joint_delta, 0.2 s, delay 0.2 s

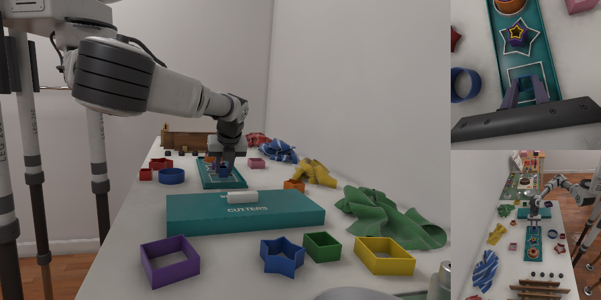R joints 51 87 -102 131 -82 58 -38, 539 193 45, -20 46 -87, 92 39 0, 27. Torso joints 636. Base. Camera 716 -567 272, -22 95 -21, 97 23 4

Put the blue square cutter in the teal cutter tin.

R498492484495486492497496
